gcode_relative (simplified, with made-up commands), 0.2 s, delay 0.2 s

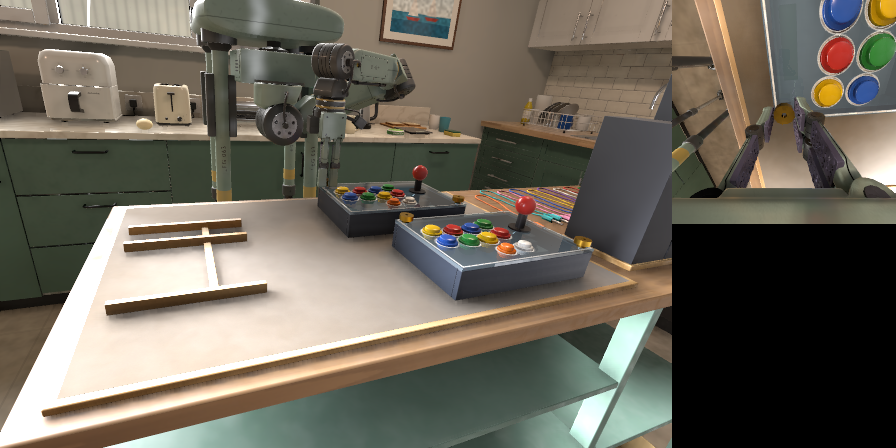R 467 52 87, 0 0 -100, 100 -9 0, 25. Base. Camera 1232 -251 305, -85 38 -38, 38 92 8

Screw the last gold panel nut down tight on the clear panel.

G91 G1 X-0.4 Y0.5 Z-0.1 A0.3 B0.0 C-25.8 S16.3
